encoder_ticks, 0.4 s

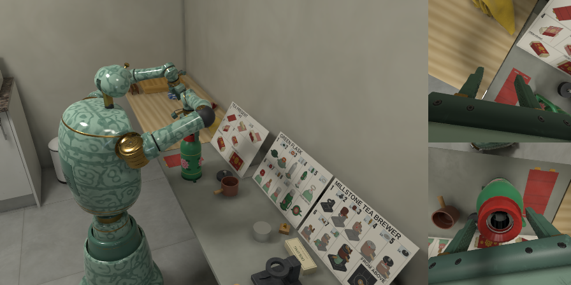R joints 117 13 -104 92 -102 97 -139, 475 -18 1014, 0 0 -100, -8 100 0, 93. L joints 107 45 -84 89 -134 105 14, 612 272 1073, 37 2 -93, 6 -100 0, 58. Torso joints 294. Base. Camera -369 -1338 1908, 52 68 -51, 80 -60 1
3378,2201,870,3094,886,3147,465,93,3262,2565,1089,3060,529,3239,2203,58,294,0,0,2048

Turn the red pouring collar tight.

3390,2197,855,3091,906,3132,167,81,3262,2565,1089,3060,529,3239,2203,58,294,0,0,2048
